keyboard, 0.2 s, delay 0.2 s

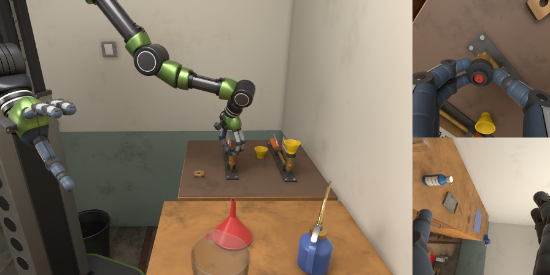R -238 200 448, 76 24 -60, 19 -97 -15, 126, tips 0 -75 146, 12 74 147, -12 74 147. L 93 472 1032, 6 99 -8, -66 10 75, 25, tips 0 21 145, 12 -21 146, -12 -20 146. Base. Camera 582, 0 38 93, 100 1 0

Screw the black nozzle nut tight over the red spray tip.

L> d1 e24 x15
